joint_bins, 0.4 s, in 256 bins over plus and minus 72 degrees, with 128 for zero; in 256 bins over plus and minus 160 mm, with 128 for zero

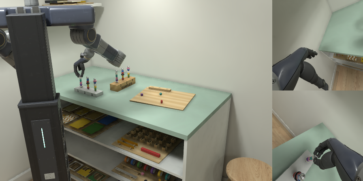R joints 40 56 -72 68 76 -64 -44, 574 -152 121, 0 -1 -100, 50 87 -1, 6, tips 14 37 124, 24 59 125, 6 57 125, -10 41 58, -21 40 52. L joints -44 40 52 112 -24 -98 -24, 495 181 246, 0 0 -100, -100 0 0, 96, tips 15 12 123, 21 -106 124, 4 -106 125, -13 -107 122, -28 -104 102. Torso joints 662. Base. Camera -1255 -245 683, 92 -15 -36, -17 -98 -2

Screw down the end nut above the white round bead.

130 111 128 155 56 126 230 0 128 128 128 128 128 128 128 128 128 128 129 127 127 129 127 128 128 128 128 128 128 128 255 128 128 128 128 128 128 128 128 128 128 128 128 128 128 128 128 128 128 128
